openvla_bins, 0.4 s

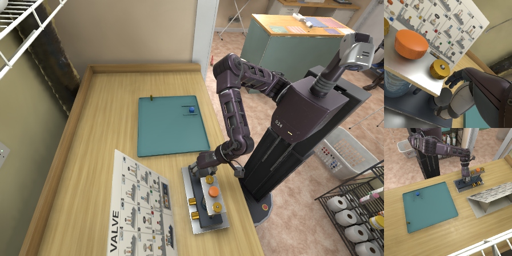R 42 170 683, -9 65 76, -100 -5 -7, 51, tips 13 7 105, 20 71 105, 5 71 105, -8 34 51, -18 33 46. Base. Camera 723, 9 -65 -76

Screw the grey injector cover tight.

128 127 127 117 129 126 159 128 128 128 128 128 128 128 128 128 128 128 130 128 128 130 128 128 128
